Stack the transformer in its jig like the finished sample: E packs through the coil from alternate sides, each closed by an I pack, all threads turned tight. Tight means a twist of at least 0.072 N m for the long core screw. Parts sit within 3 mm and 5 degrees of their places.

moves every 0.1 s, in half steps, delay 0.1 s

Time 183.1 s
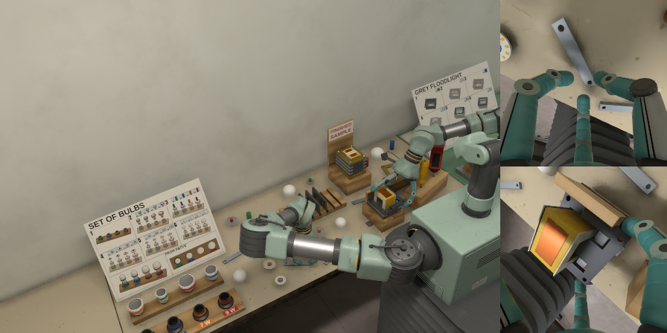C539 R596810568455587477577550539142t500388626i559528648m441528648e691742574 L510827515500600500499500600029t500522646i519489646m481489646e478737461

Ri503505499m497505499
Ri497503500m503503500
Rm505501501
Ri497501500m504501500
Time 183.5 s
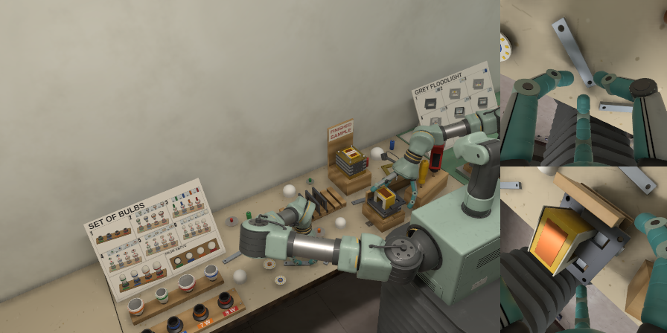C539 R596811568455587477577550539142t500388626i564534647m436535646e690742574 L510827515500600500499500600029t500522646i519489646m481489646e478737461

hold
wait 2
R515496498
R529494494500502500500
R547494467
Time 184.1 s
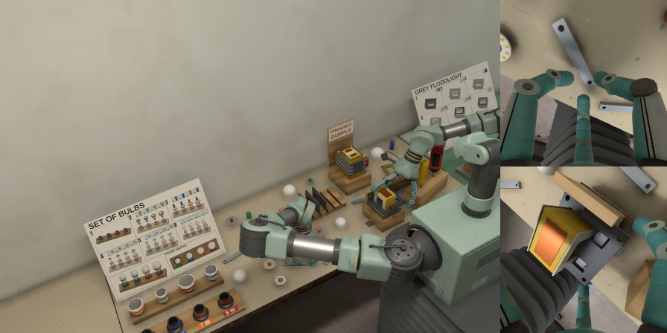C539 R598810568455587478578550539142t500388626i562535647m439535646e692742573 L510827515500600500499500600029t500522646i519489646m481489646e478737461

R551496435
R544496416
R529496415
R503496432
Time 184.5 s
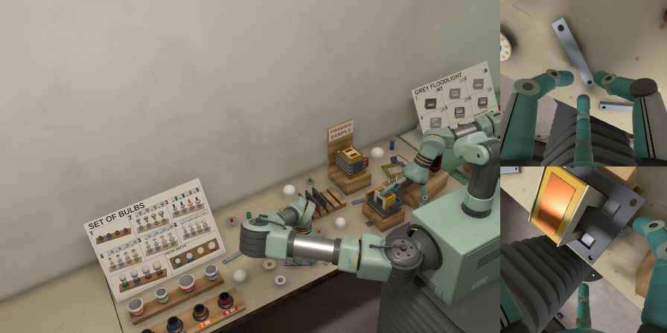C539 R604810557455587478578550538142t500388626i562535647m439535646e699743571 L510827515500600500499500600029t500522646i519489646m481489646e478737461

R482498451
R472498472e464498513
R472498486500500500500i498499500e467496513
R480498492i497498500
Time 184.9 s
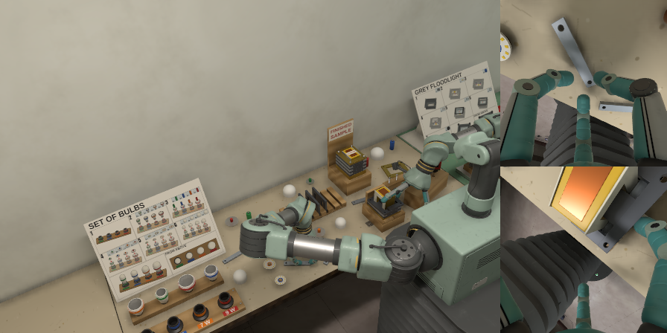C539 R601810552455587478578550538142t500388626i562536646m439535646e696742572 L510828515500600500499500600029t500522646i519489646m481489646e478737461

R487498496i497498500
Ri497497500
Ri498497501
Ri499497501
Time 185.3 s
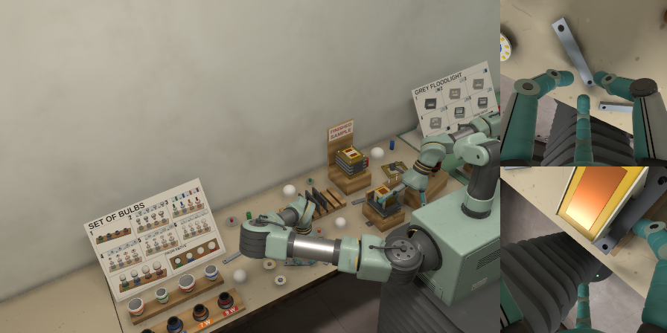C539 R599810552455587478578550538142t500388626i560535646m439535646e694742573 L510827515500600500499500600029t500522646i519489646m481489646e478737460

Ri501497502
R506498500i503497502
R511498502i504497501
R513498504i503498500
Ri501499498
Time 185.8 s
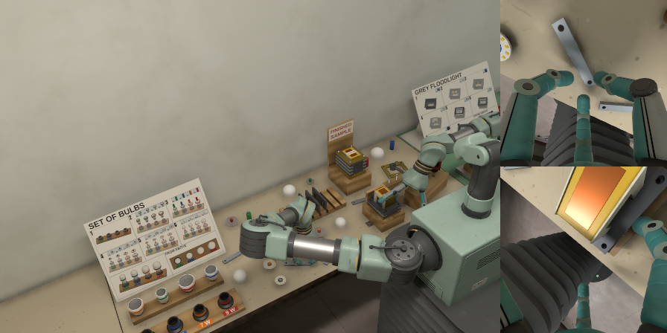C539 R600810553455587478578550538142t500388626i563534648m439535646e695742572 L510827515500600500499500600029t500522646i519489646m481489646e478737460

Ri499502498
Ri498502499
hold
hold
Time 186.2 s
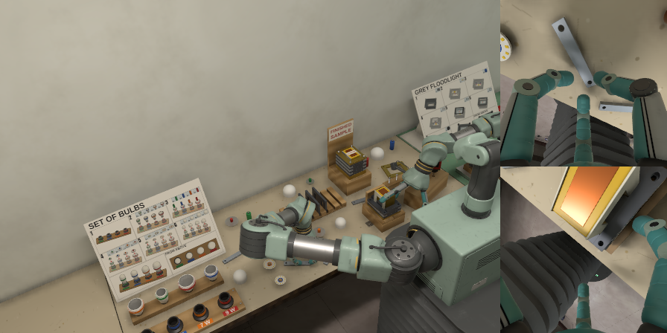C539 R601810553455587478578550538142t500388626i562535646m439535646e695742572 L510827515500600500499500600029t500522646i519489646m481489646e478737460

L500506497500508500500
L498514496500514500500
L498526496500516500500
L498532496
